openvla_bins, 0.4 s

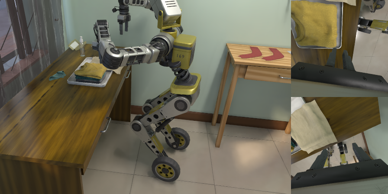R -153 -468 1785, -5 85 52, 34 -47 81, 76. L -242 -205 1456, -4 85 52, 95 20 -26, 20. Base. Camera 1484, 5 -86 -51

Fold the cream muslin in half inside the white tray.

128 128 128 128 128 128 176 128 128 128 128 128 128 47 189 128 128
